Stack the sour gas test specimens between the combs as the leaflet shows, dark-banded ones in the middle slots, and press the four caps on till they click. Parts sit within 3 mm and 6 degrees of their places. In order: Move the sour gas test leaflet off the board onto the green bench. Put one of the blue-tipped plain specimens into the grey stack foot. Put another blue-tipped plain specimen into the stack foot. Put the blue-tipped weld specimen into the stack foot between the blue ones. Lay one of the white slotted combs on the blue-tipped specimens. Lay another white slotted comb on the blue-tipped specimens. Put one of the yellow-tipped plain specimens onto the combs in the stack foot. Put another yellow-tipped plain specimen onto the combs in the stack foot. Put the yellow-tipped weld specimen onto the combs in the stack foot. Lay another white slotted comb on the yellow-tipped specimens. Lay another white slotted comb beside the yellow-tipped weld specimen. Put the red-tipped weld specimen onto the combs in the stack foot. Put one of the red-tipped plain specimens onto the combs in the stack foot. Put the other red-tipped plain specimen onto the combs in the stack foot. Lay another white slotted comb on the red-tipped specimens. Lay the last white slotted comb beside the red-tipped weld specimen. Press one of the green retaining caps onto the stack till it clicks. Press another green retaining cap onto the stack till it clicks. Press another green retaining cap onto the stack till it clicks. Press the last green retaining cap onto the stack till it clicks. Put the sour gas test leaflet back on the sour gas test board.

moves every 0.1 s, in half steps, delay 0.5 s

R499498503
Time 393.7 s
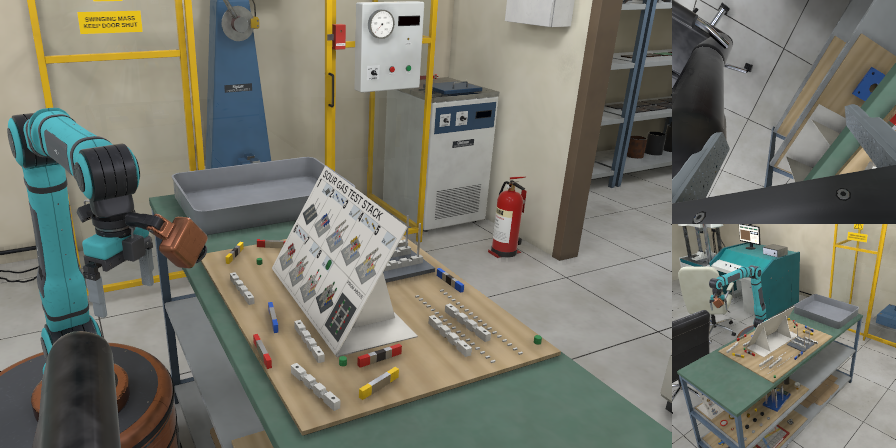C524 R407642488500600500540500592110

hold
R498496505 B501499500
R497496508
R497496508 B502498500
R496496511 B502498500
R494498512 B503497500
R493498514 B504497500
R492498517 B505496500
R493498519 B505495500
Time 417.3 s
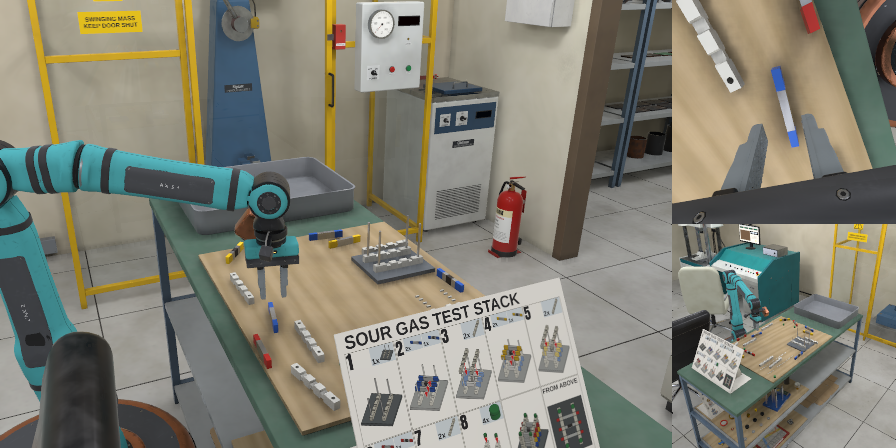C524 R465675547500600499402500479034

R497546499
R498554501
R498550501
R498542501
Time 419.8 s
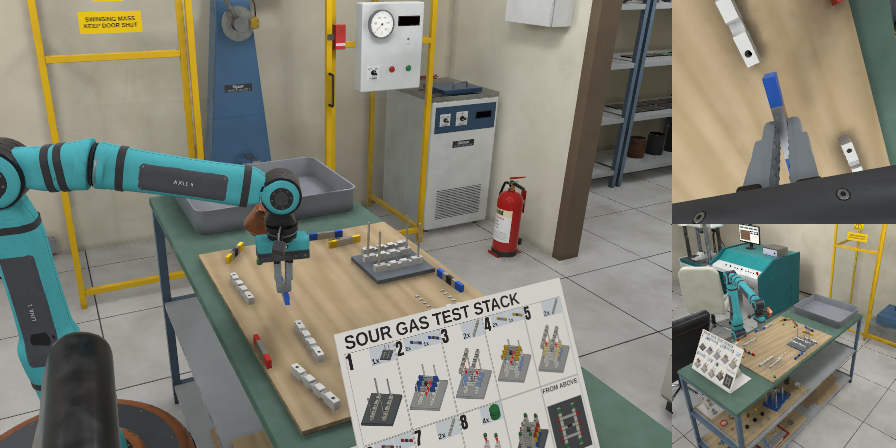C524 R473673555500600500403500476010

R600452599502490499500
R599454597502490499500
R597454598502490499500
R597454598499490498500
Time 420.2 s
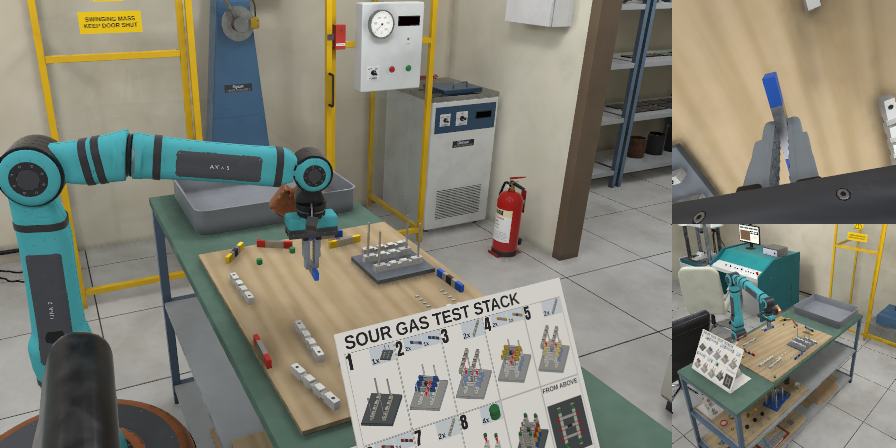C524 R488666570500600500404500471010

R597454598499490498500
R598458595499492498500
R592476591502492499500
R582500581502492499500
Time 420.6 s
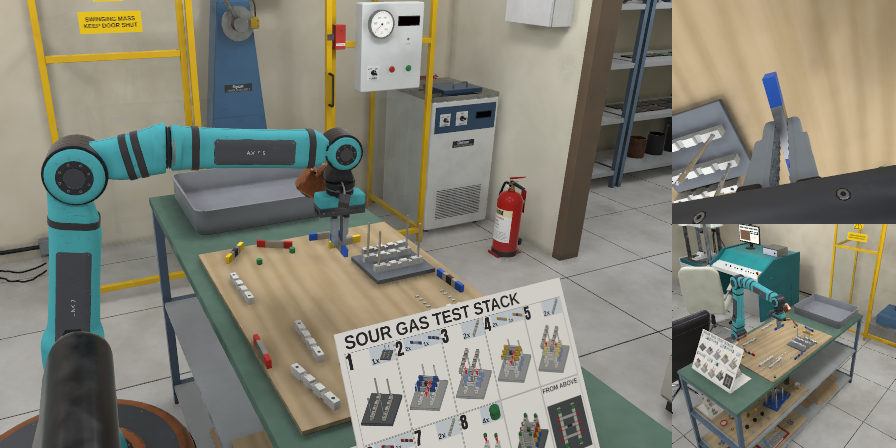C524 R504659586500600500406500466010

R563540563
R543574544
R523604525
R509616509
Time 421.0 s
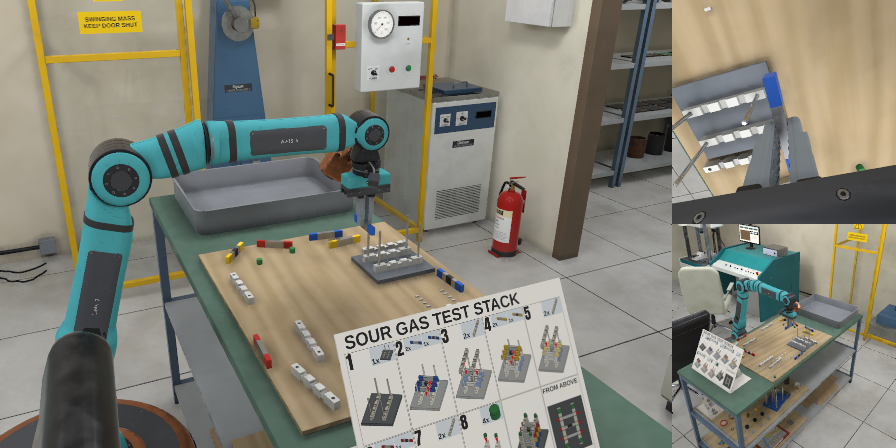C524 R519652601500600500408500461010

R501606502500498500500
R497584499
R497550499
hold
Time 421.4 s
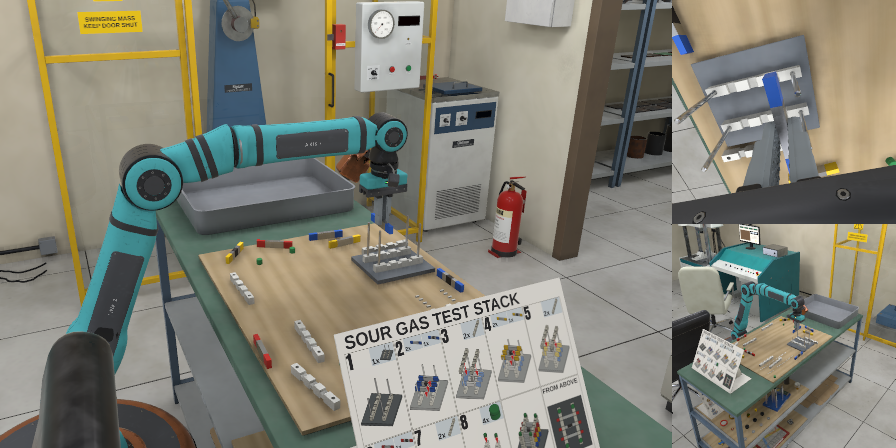C524 R530659611500600500409500459010

R497506499
hold
hold
hold
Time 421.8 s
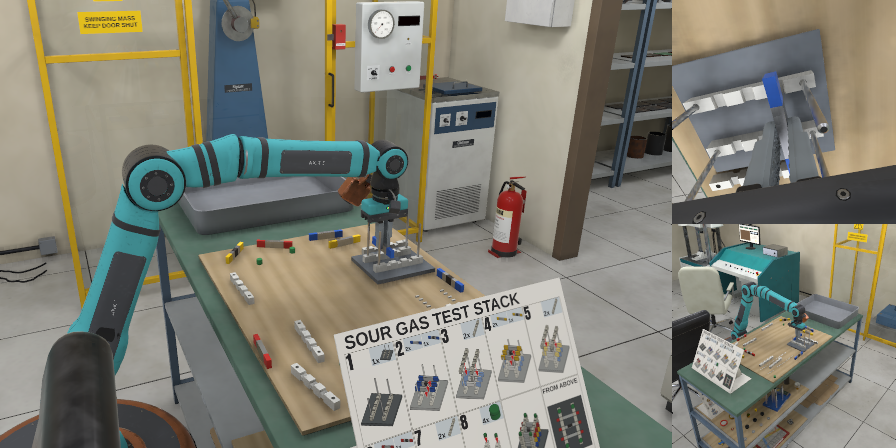C524 R530676612500600500409500458010

hold
R497498499
R497502499
R497506499
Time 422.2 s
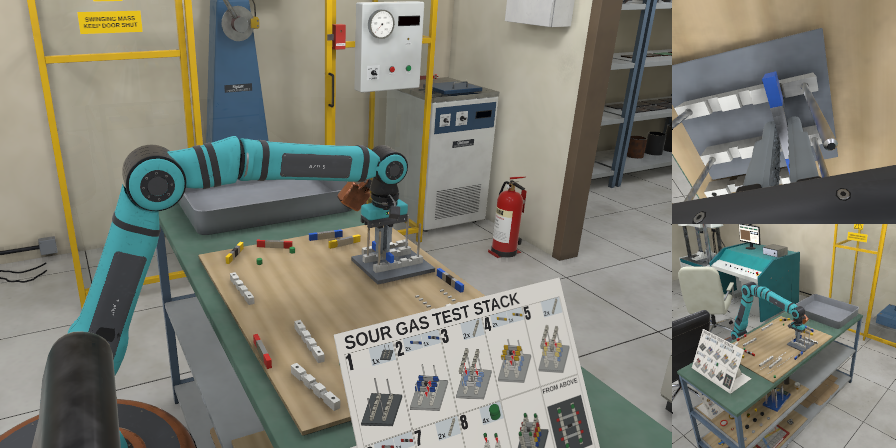C524 R530678612500600500409500458010

R497510499
R497510499
R497510499
R497506499
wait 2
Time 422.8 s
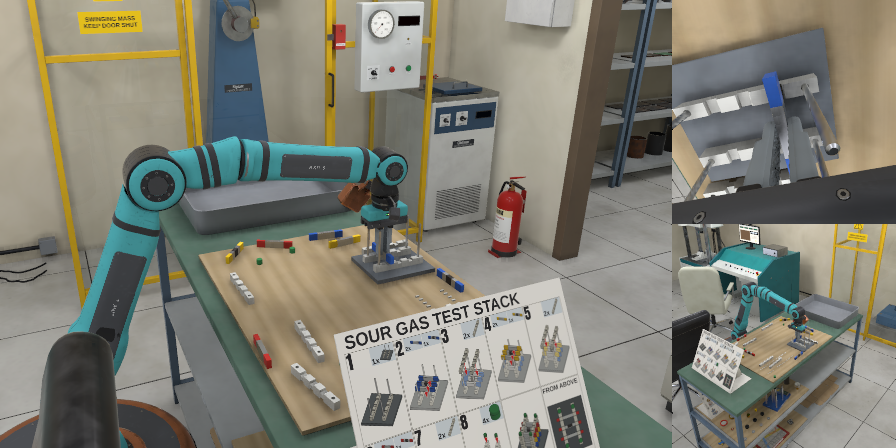C524 R530679612500600500409500458010

hold
R497496499499502498512
hold
hold
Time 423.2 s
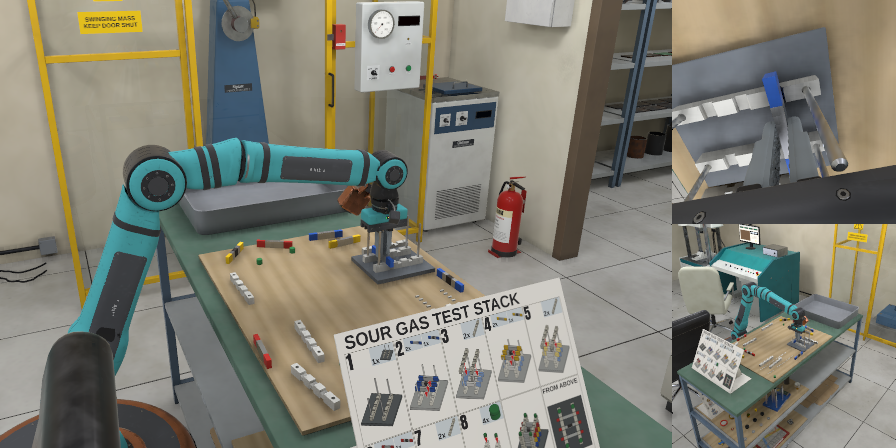C524 R530681612500600500409500458010

R497498499500500500500
R497494499
R497476499
R497448499
R497412499
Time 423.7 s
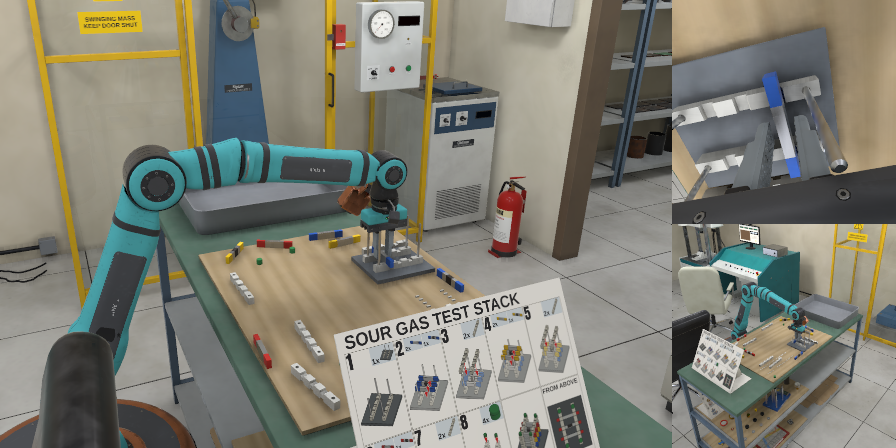C524 R530681612500600500409500458022

R496384500500500500513
R493370503500504500500
R489370510500512500500
R481390520500522500500
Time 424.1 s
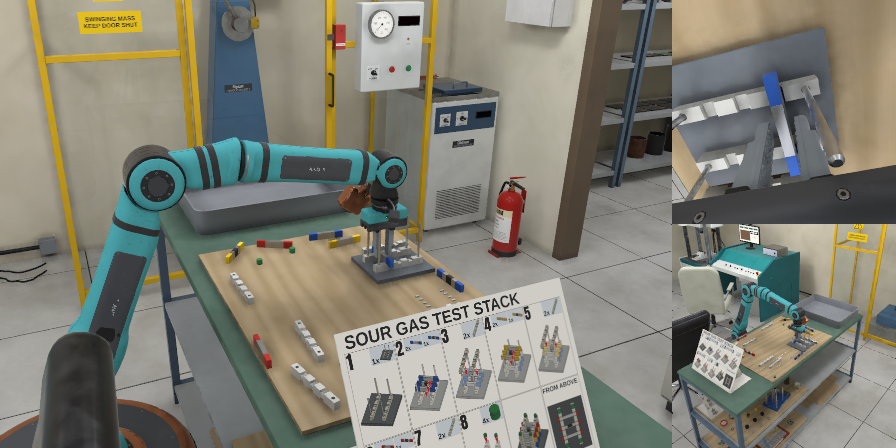C524 R530680612500600500409500458022

R473418533500532500500
R466450540500542500500
R460474547500548500500
R460488547500550500500
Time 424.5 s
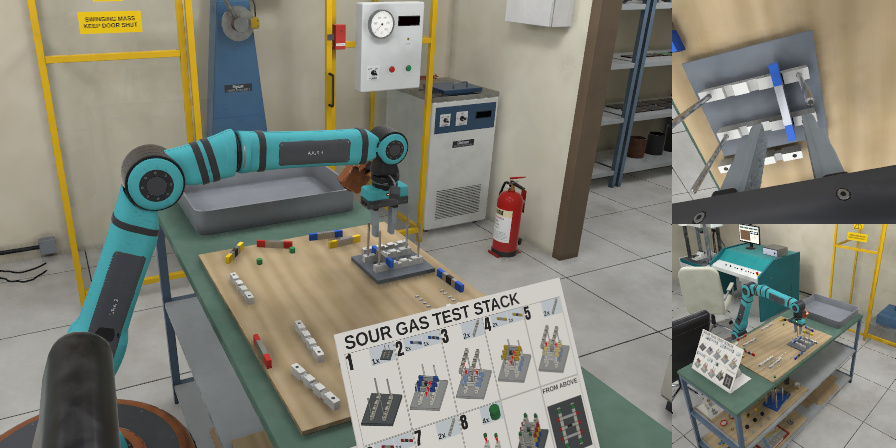C524 R530663612500600500409500459035

R459494548500550500500
R459496548502550499500
R459496548502552499500
R458496551502552499500
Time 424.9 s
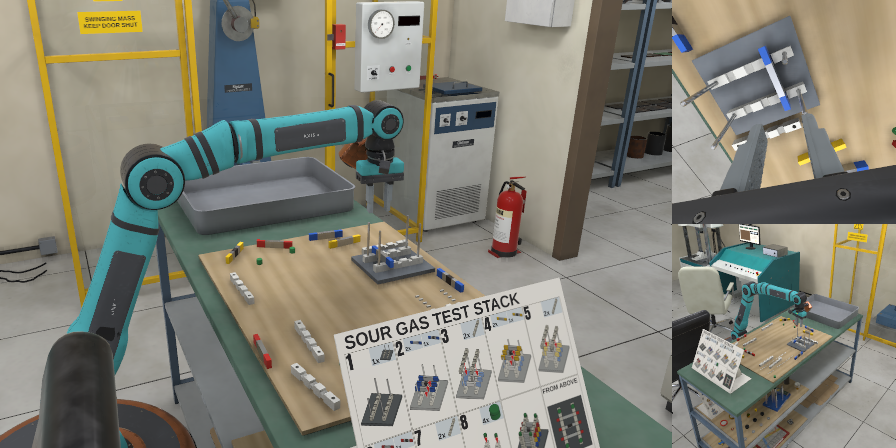C524 R526651617500600500403500476035

R458496551500552500500
R458498551500550500500
R460498550500550500500
R459498548500550500500
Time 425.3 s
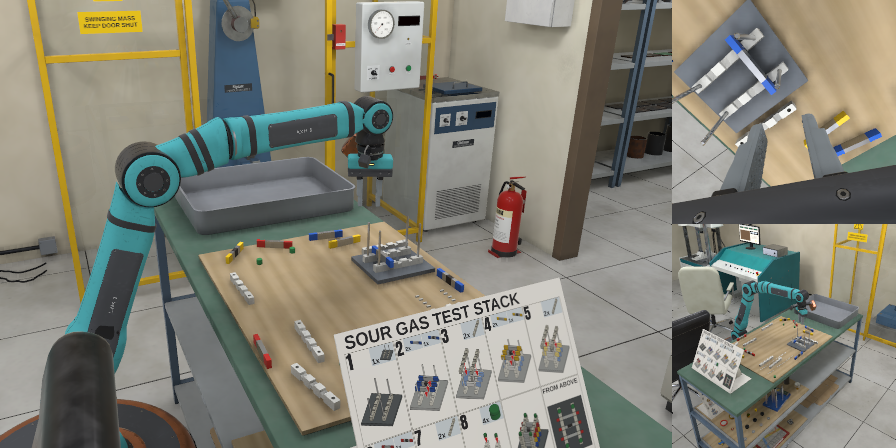C524 R520650625500600500400500503035

R460498550500550500500
R460498550500552500500
R460502550502552499500
R459510548502552499500
